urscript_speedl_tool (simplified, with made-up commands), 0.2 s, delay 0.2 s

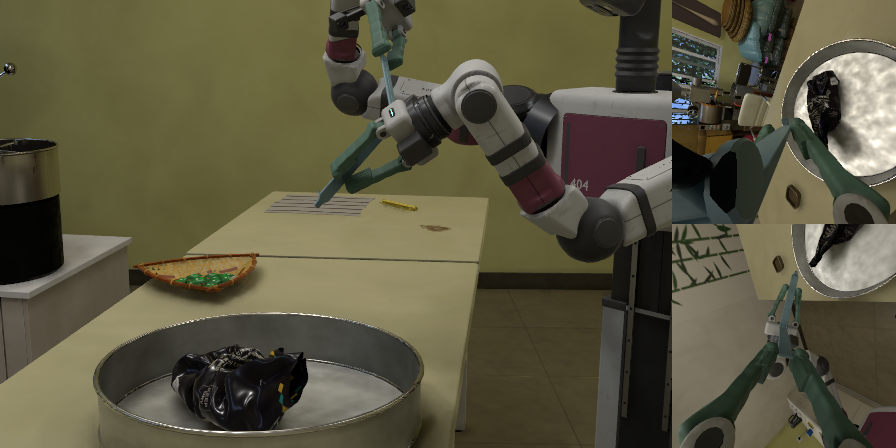R 77 42 1385, -2 60 -80, 59 66 47, 16. L 15 202 1239, -80 57 19, 58 66 47, 17. Camera 567, 0 21 98, 100 1 0

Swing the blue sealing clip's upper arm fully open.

right: speedl(in_tool([0.000, 0.000, 0.000, 0.00, 0.00, 0.00]), a=5)
right: rq_move(255)
left: speedl(in_tool([0.000, 0.000, 0.000, 0.00, 0.00, 0.00]), a=5)
left: rq_move(149)
